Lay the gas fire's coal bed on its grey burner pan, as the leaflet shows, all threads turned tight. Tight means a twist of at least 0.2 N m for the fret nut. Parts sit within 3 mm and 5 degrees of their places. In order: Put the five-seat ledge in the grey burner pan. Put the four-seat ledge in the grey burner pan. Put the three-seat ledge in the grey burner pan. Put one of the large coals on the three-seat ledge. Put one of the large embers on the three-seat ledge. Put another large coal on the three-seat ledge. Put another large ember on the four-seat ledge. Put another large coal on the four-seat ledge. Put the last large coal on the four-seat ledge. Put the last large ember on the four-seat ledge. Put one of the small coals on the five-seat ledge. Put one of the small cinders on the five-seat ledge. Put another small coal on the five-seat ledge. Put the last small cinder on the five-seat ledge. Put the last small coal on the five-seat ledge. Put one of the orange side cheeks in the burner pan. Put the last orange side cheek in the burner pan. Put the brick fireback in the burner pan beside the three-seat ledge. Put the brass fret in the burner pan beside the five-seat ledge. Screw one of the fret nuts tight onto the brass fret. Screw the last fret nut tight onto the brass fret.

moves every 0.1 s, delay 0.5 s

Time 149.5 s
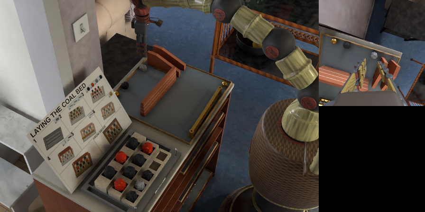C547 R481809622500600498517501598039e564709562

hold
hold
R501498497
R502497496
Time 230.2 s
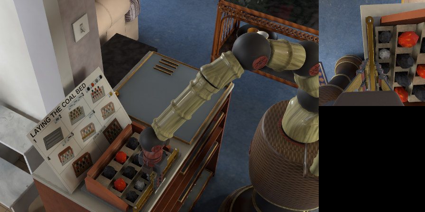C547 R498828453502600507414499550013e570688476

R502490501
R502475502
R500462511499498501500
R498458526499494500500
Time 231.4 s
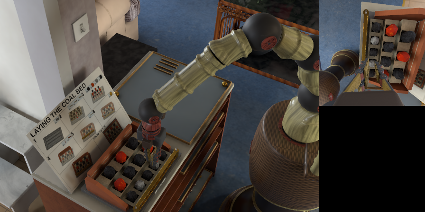C547 R495811471501600505406499535018e576678486

R485497556500483500500
R483496556500482500500
R481495556500482500500
R480496555500482500500
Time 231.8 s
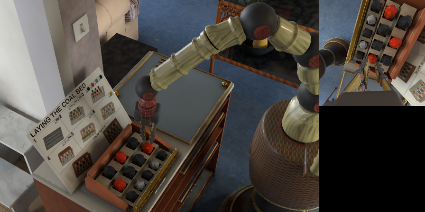C547 R490809494500600504400499510018e576677497

R479497554500483500500
R477496553500483500500
R475496552499482500500
R474496551499482500500
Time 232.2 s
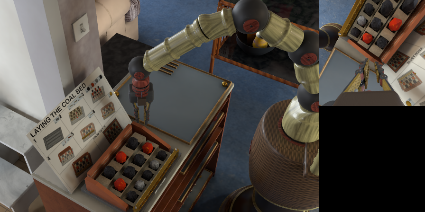C547 R483808517499600503401500485018e572679508

R474497552500483500500
R474497552500483501500
R474500551500482501500
R474506550500482500500
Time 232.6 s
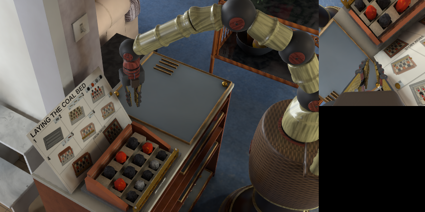C547 R473808539500600502408500461018e565686519

R478519544500485500500
R483534534500489501500
R490542520501493500500
R496538507
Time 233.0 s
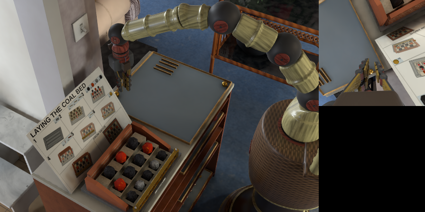C547 R461807561500600500421500439018e557697530

R500523499
R503509497
hold
hold
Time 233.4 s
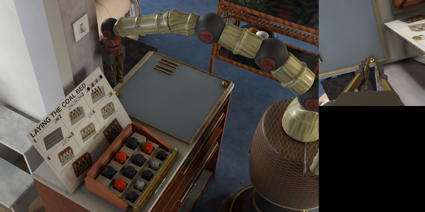C547 R452817577500600499434499425018e548716540

hold
hold
hold
R501499499
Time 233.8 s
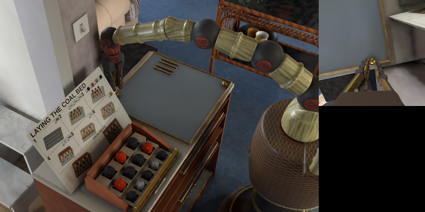C547 R452826578500600500435500424018e546723542

hold
hold
R502498499
hold
R502499499499500500520
